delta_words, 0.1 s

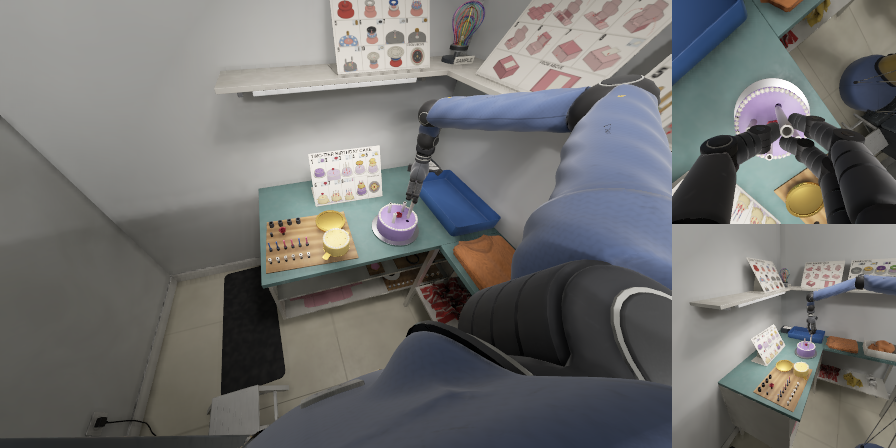R 349 666 787, 1 99 -12, -46 -10 -88, 1, tips 0 -14 176, 15 14 179, -15 5 176. Base. Camera 909, 0 73 68, 100 0 0

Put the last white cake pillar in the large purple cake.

R left 1 down 7 tipaway 0 close 1t500508497i500490496m500500500 B500500500
